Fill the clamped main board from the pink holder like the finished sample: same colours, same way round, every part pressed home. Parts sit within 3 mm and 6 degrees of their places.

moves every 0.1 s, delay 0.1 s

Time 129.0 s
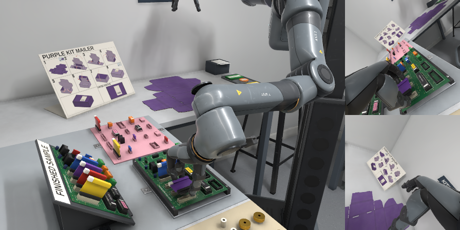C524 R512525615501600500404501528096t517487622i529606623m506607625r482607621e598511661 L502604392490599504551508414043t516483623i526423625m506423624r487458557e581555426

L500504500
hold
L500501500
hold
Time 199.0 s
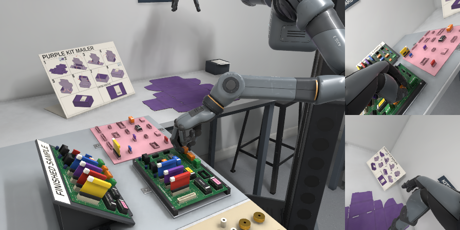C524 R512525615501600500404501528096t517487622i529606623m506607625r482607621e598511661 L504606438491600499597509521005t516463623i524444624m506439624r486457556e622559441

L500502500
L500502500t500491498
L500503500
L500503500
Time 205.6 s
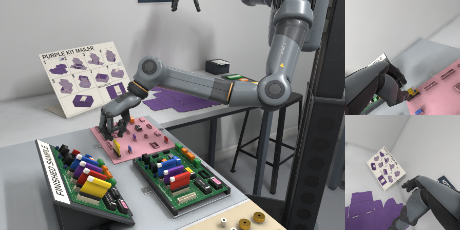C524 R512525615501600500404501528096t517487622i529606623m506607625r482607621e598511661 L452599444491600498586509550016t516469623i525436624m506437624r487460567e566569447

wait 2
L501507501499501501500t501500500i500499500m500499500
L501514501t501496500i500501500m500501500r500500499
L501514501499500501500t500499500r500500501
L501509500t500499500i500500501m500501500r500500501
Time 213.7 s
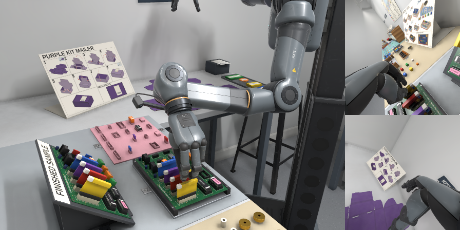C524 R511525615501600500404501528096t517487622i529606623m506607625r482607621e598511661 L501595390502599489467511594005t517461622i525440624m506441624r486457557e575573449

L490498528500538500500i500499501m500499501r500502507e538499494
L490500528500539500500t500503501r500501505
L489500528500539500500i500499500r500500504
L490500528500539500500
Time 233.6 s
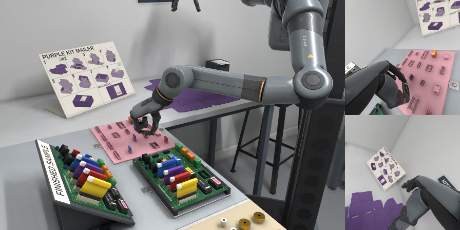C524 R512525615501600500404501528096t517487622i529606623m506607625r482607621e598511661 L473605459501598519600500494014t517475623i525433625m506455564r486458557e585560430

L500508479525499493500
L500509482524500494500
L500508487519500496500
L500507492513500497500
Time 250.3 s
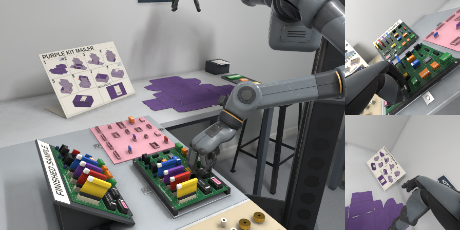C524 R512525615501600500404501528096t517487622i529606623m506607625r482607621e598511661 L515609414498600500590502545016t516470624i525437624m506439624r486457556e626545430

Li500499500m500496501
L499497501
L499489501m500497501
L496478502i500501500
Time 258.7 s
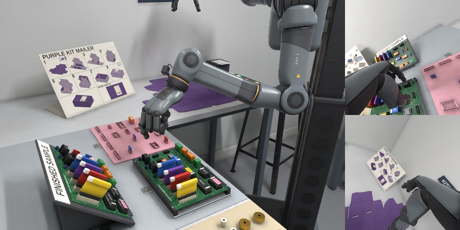C524 R512525615501600500404501528096t517487622i529606623m506607625r482607621e598511661 L483594435494600499571505571020t517478624i526428625m506456575r487459566e587580464

L479506516499491502500t500491500i499506500e479501508
L479507515499491501500t500497500i500504500e479499503
L478508514499491501500t500496500e479497503
L479510514500491502500t500498499i499505499e481496502
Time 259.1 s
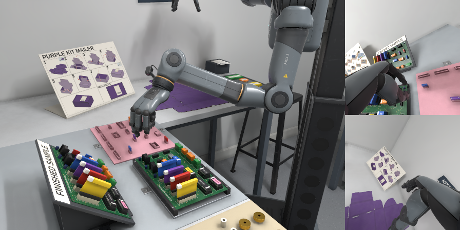C524 R512525615501600500404501528096t517487622i529606623m506607625r482607621e598511661 L472597443492600498559507581006t517470624i525438625m506456575r487459566e577580468

L481514513500492502500t500498500i500501500e483497504
L484516511499493501500e485499507
L488516508500495501500
L493515505500497501500i500499500
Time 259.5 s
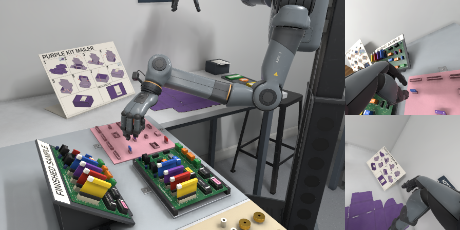C524 R512525615501600500404501528096t517487622i529606623m506607625r482607621e598511661 L464603448490599496548508587003t517468624i525440625m506456575r487459566e569579470

L497512502
L500508500500499500500
L501504500
hold
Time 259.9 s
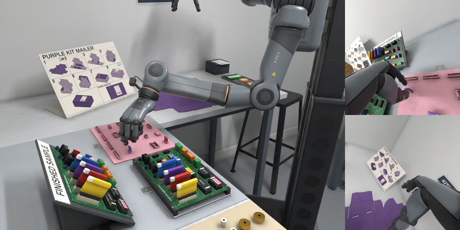C524 R512525615501600500404501528096t517487622i529606623m506607625r482607621e598511661 L463608448490599496546508588004t517468624i525440625m506456575r487459566e568579471

L500501500
hold
hold
hold
L499506498
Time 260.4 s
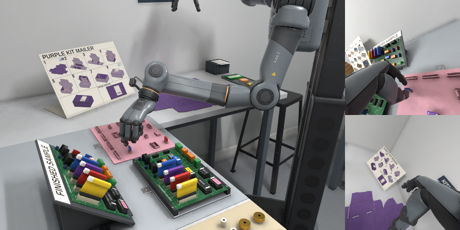C524 R512525615501600500404501528096t517487622i529606623m506607625r482607621e598511661 L463608448490599496546508588004t517468624i525439625m506456575r487459566e568579471

L498512497
L499512498
L500508499500500501500
L500505500
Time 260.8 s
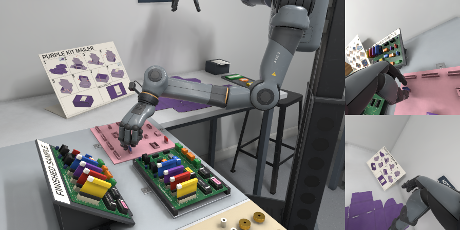C524 R512525615501600500404501528096t517487622i529606623m506607625r482607621e598511661 L462612447490599496546508588004t517468624i525439625m506456575r487459566e568579471

hold
hold
L500500500
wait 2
Lt500494500i500505500
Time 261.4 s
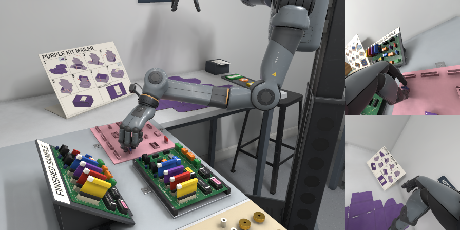C524 R512525615501600500404501528096t517487622i529606623m506607625r482607621e598511661 L462613447489599496546508588004t517468624i525439625m506456575r487459566e569579471

hold
Li500506500
Lt500495500i499506500
Li500506500
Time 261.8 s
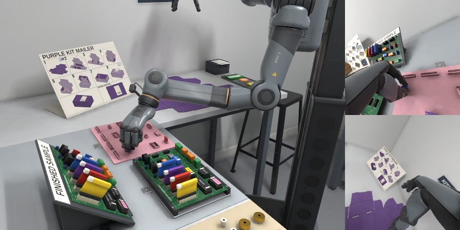C524 R512525615501600500404501528096t517487622i529606623m506607625r482607621e598511661 L462613447489599496546508588000t517463624i524445625m506456575r487459566e569579471

Lt501496499i500504498m500500499
Lt501492497i499507496m500500497r500500497
hold
L500496500t501490497i499509497m500500497r500500497
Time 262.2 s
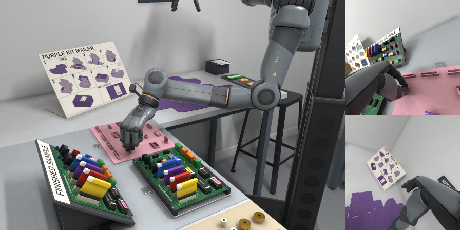C524 R512525615501600500404501528096t517487622i529606623m506607625r482607621e598511661 L462613447489599496546508588000t516461624i524447625m506456573r487459565e569579471

L501488500500501500500m500500497r500500497
L505482498499508500500m500500497r500500497
L512482495499519500500i499510496m500500497
L518486493500528500500t503491497m500500497r500500497e534499472
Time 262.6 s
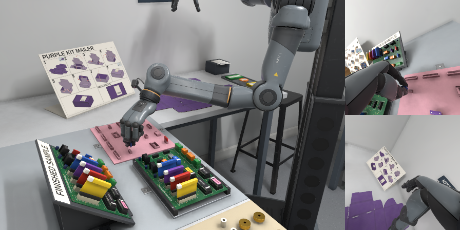C524 R512526615501600500404501528096t517487622i529606623m506607625r482607621e598511661 L463608447489599496554509584000t516460623i524447625m506456570r487459561e570580470

L522489492500533500500t503490497m500500497e539495465
L523492492500536500500t503489497i499510496m500500497r500499497
L523495492500537500500t503489496i499511495m500500497
L523496492500537499500r500499498
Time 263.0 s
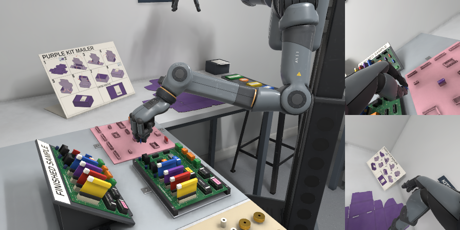C524 R512525615501600500404501528096t517487622i529606623m506607625r482607621e598511661 L473603444489599500587510548000t516460624i524447625m506456566r487459558e586578457

L523498492500536499500m500499498r500499499
L523499492501536500500
L523500492501536500500
L522501492501535500500
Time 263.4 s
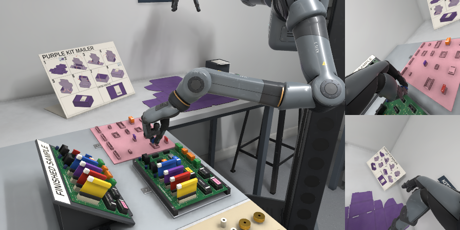C524 R512525615501600500404501528096t517487622i529606623m506607625r482607621e598511661 L481603443491599504600509503000t516460623i524447625m506455564r486458557e599567439

L519502493501531500500
L514504495501524499500
L508505498501515499500
L504505499501508499500
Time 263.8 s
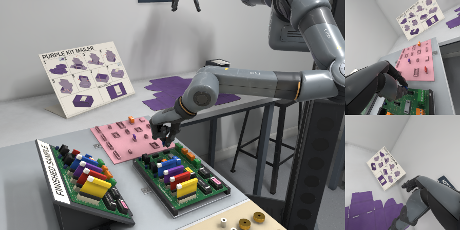C524 R512525615501600500404501528096t517487622i529606623m506607625r482607621e598511661 L490604441494600508590509457000t516460623i524447625m506455564r486458557e603553426

L502505500
L501504500
L500503500
hold
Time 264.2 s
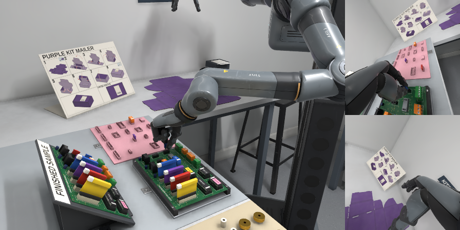C524 R512525615501600500404501528096t517487622i529606623m506607625r482607621e598511661 L490606441495599509588509453000t516460623i524447625m506455564r486458557e602552425

hold
hold
Lt504489497i499511496
hold
hold
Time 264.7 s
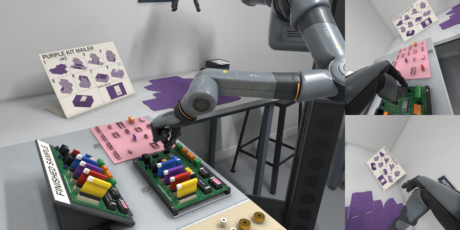C524 R512525615501600500404501528096t517487622i529606623m506607625r482607621e598511661 L490606441495599509588509453000t516460623i524447625m506455564r486458557e602553425

hold
L501502500499498500500t505484494i499516493
L501504501498497500500t505481493i499519491
L500503501499497500500
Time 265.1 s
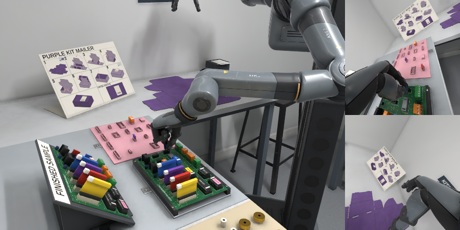C524 R512525615501600500404501528096t517487622i529606623m506607625r482607621e598511661 L490607441495600508589508454000t516460624i524447625m506455564r486458557e602553426

L499502500
hold
L499502500
L498503500
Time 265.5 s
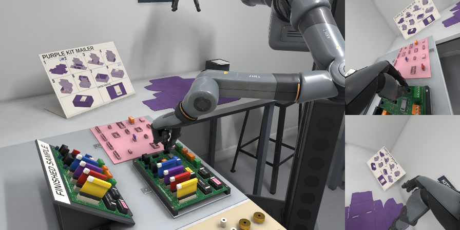C524 R512525615501600500404501528096t517487622i529606623m506607625r482607621e598511661 L490607441494600507589508456000t516459623i524448625m506455564r486458557e602553426

hold
L499504500
L499504500
hold
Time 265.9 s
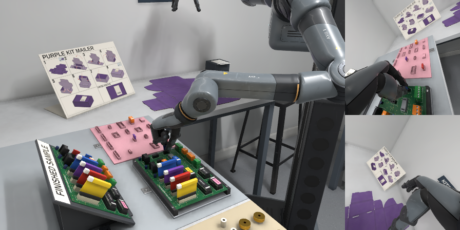C524 R512525615501600500404501528096t517487622i529606623m506607625r482607621e598511661 L490607441494600507589508456000t516460623i524448625m506455564r486458557e602554426

hold
hold
L501503500
L503503500
L503504501
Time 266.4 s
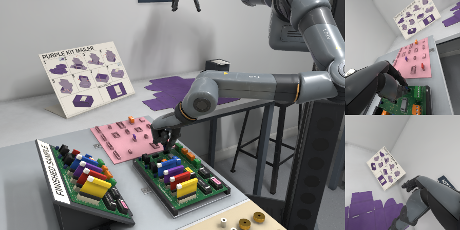C524 R512525615501600500404501528096t517487622i529606623m506607625r482607621e598511661 L490607441494600507589508456000t516459623i524448625m506455564r486458557e602554426

L503505501
L503505501
L502506501
L499506499
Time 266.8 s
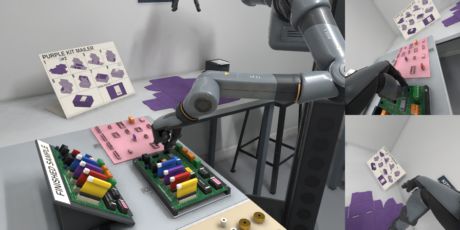C524 R512525615501600500404501528096t517487622i529606623m506607625r482607621e598511661 L491607441494600507589508456000t515459623i524448625m506455564r486458557e603554427

L496506498
L496506498t507482493
L498506499
L502506500
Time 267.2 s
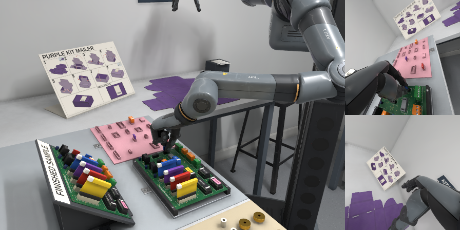C524 R512525615501600500404501528096t517487622i529606623m506607625r482607621e598511661 L490608441494600507589508456000t516459624i524448625m506455564r486458557e601554426

L505506502
L505506502
hold
L500505500
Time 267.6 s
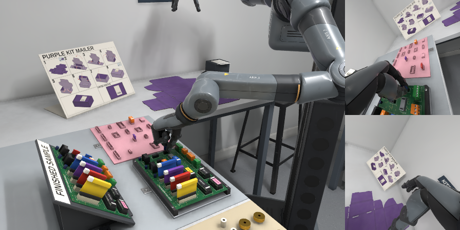C524 R512525615501600500404501528096t517487622i529606623m506607625r482607621e598511661 L490608441494600507589508456000t516459623i524447625m506455564r486458557e603554427

L498505499
L498505499
hold
L499504499
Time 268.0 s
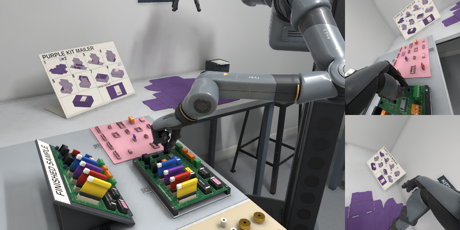C524 R512525615501600500404501528096t517487622i529606623m506607625r482607621e598511661 L490608441494600507589508456000t516459623i524448625m506455564r486458557e602554426

L501502500
L501501500
hold
hold
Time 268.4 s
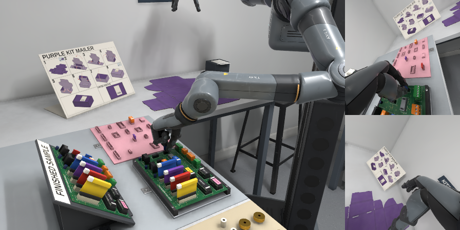C524 R512525615501600500404501528096t517487622i529606623m506607625r482607621e598511661 L490608441494600507589508456000t516459623i524448625m506455564r486458557e602554426

L500501500
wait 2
Lt503490497i499510496
Lt500499500i500501500
Lt500501500i500499500
Lt500501500i500499500
L500501500t501502499i500498499
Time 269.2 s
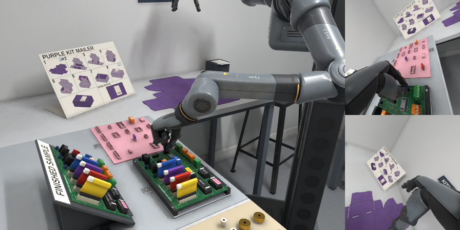C524 R512525615501600500404501528096t517487622i529606623m506607625r482607621e598511661 L490608441495600507589508456000t515460624i524446625m506455564r486458557e602554426

Lt501503500i500498500
Lt501507500i500493500m500501504r500501504
Lt501507500m500501507r500501505
Lt501504500i501496500m500502508r500501505
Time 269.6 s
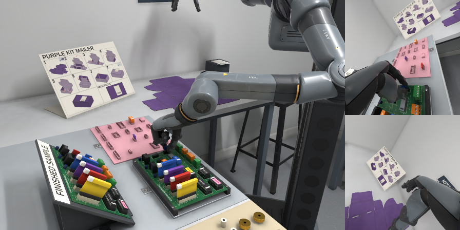C524 R512525615501600500404501528096t517487622i529606623m506607625r482607621e598511661 L490608441495600507589508456000t516464624i524443625m506456564r487458558e602554426

Li500499500m500500506r500501505
L500495500500501500500m500499505r500501505
L500488501500503500500m500499503
L499484504500510500500
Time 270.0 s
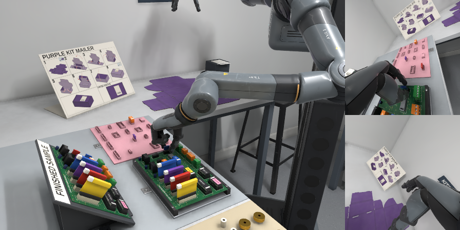C524 R512525615501600500404501528096t517487622i529606623m506607625r482607621e598511661 L490607441495600507589508455004t517468624i525439625m506457573r487460564e602553426

L499485510500520500500r500500501
L498489514500528500500
L497493517500533499500
L497495518500536499500
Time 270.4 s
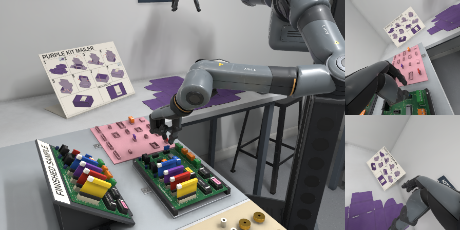C524 R512525615501600500404501528096t517487622i529606623m506607625r482607621e598511661 L490601445496600508574508434004t517468624i525439625m506456574r487460567e597549422

L498497519501537499500
L498499519501537500500
L498500519500537500500
L498502519500536499500
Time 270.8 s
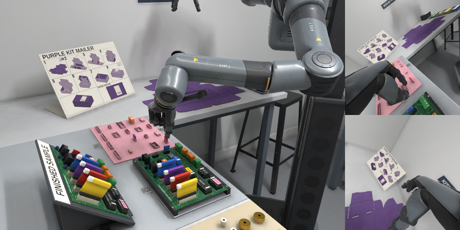C524 R512525615501600500404501528096t517487622i529606623m506607625r482607621e598511661 L489600453501600508530507405004t517468624i525439625m506456575r487460567e580547421

L497504519500537499500
L497506518500535499500
L498508516500531500500
L500510512500524500500
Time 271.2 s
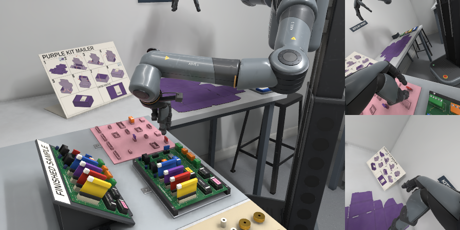C524 R512525615501600500404501528096t517487622i529606623m506607625r482607621e598511661 L488602460506600505477507403004t517468624i525439625m506456575r487460567e563547425

L501510508500516500500
L501509504500508500500
L500507501
L500505499
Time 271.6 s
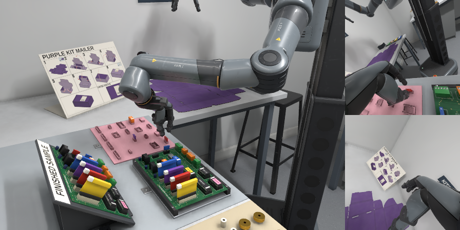C524 R512525615501600500404501528096t517487622i529606623m506607625r482607621e598511661 L488606464507600504453507412004t517468624i525439625m506456575r487460567e555548430

hold
L501501500
hold
L500500500
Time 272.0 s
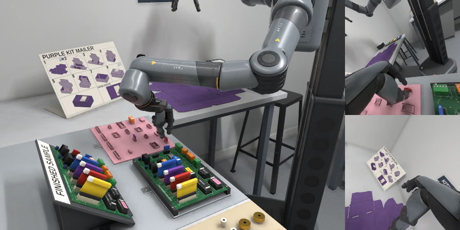C524 R512525615501600500404501528096t517487622i529606623m506607625r482607621e598511661 L488608464507600504453507412004t517468624i525439625m506456575r487460567e555549430

hold
hold
hold
L501507503500499500500
L502512505
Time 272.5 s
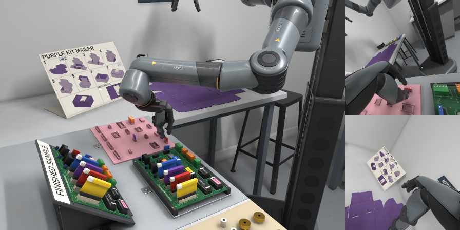C524 R512525615501600500404501528096t517487622i529606623m506607625r482607621e598511661 L488608464507600504453507412004t517468624i525439625m506456575r487460567e555549430

L502512503
L501508501
L500505500
L500502500
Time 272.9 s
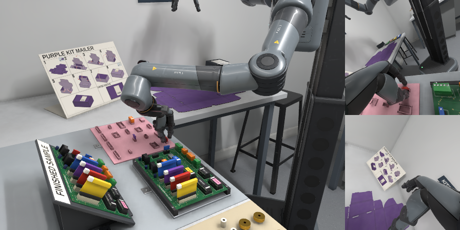C524 R512525615501600500404501528096t517487622i529606623m506607625r482607621e598511661 L489612465507600504454507412004t517468624i525439625m506456575r487460567e556551431

hold
L500500500
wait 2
Lt500497500i500504500
Lt500495500i500506500
Lt500495500
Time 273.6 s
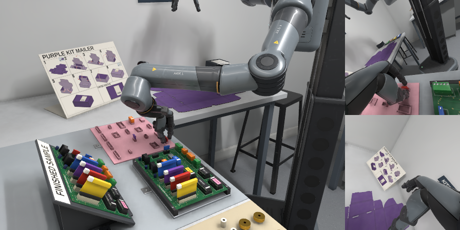C524 R512525615501600500404501528096t517487622i529606623m506607625r482607621e598511661 L489613465507600504454507412003t517468624i525440625m506456575r487460567e555551432

Lt500495500i500506500
Lt500495500i500506500
Lt500495500
Lt500497499i499505498
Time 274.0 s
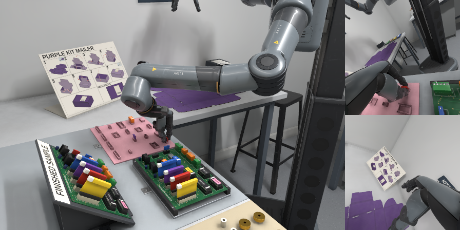C524 R512525615501600500404501528096t517487622i529606623m506607625r482607621e598511661 L489613465507600504454507412000t517463624i524446626m506456575r487460567e555551432

Lt501493497i499508496m500500498r500500498
Lt502489495i499510495m500500497r500500497
Lt503487495i500508496
L500499500i499507497m500500497r500500497
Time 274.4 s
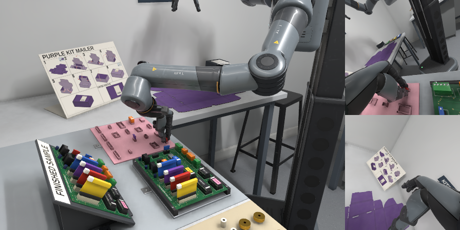C524 R512525615501600500404501528096t517487622i529606623m506607625r482607621e598511661 L489613465507600504454507412000t516463624i524450625m506456573r487460565e555551432

L500492499500498500500t503489497m500500497r500500497
L499485496500496500500m500500497
L498482490500487500500m500500497r500500497
L497483484500476500500
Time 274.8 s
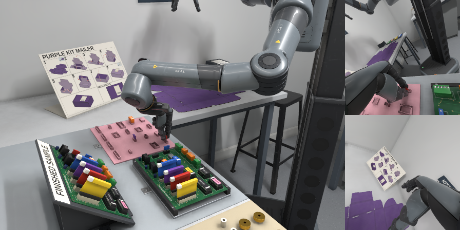C524 R512525615501600500404501528096t517487622i529606623m506607625r482607621e598511661 L488610464507600504456506410000t515464624i524451624m506456569r487460562e557550430

L497487478500469500500t504488496i500505497m500500497r500500497
L496491475500466500500
L495494475500464501500m500500497r500499498
L495496476500464501500
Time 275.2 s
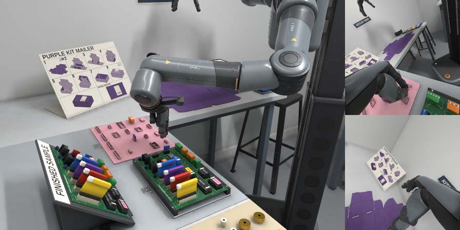C524 R512525615501600500404501528096t517487622i529606623m506607625r482607621e598511661 L487604456505600506496507400000t515464624i524451624m506456566r487460558e567548424

L496498476500464500500
L496499476500464500500m500499499r500499499
L495500476500464501500
L495501476500464501500
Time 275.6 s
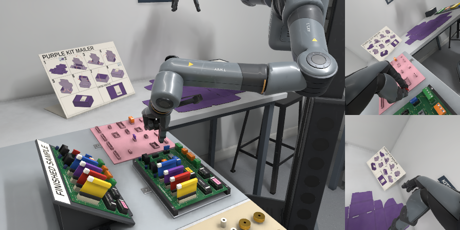C524 R512525615501600500404501528096t517487622i529606623m506607625r482607621e598511661 L485602446501600508548507412000t515464624i524451624m506456564r487458557e581548421

L496503479499468500500
L497504483499473500500
L498506489500482500500
L498506494500490501500
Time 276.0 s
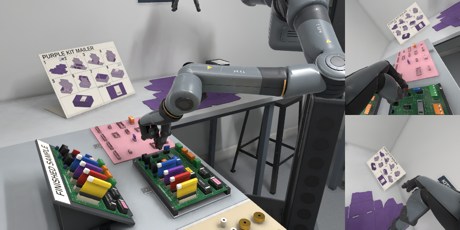C524 R512525615501600500404501528096t517487622i529606623m506607625r482607621e598511661 L483603437496600507583507444000t515464624i524451624m506455564r487458557e592549421

L499506498
L500505500500499500500
L500504501
hold
